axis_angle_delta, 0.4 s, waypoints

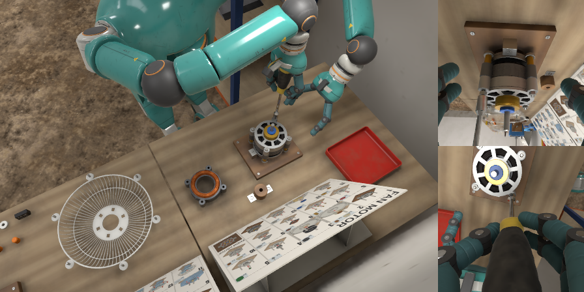R 480 56 253, 0 1 -100, -100 -5 0, 15, tips 0 -17 145, 12 15 145, -12 16 146. L 534 111 125, -12 -56 -82, 97 -23 1, 105, tips 0 61 146, 12 -60 147, -12 -61 147. Base. Camera 777 -405 930, -37 29 -88, 66 75 -3

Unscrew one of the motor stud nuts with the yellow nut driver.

right position: 0.0 -0.2 0.1; rotation: 0.01 0.01 -1.00 55.5; gripper: 0.0; thumb: 0.0 2.2 -1.0; index: 0.0 -2.1 -1.0; middle: 0.0 -2.0 -0.9
left position: 0.0 0.0 0.0; gripper: 10.5; thumb: 0.0 0.1 0.0; index: 0.0 0.0 0.0; middle: 0.0 0.0 0.0
base: 0.0 0.0 0.0
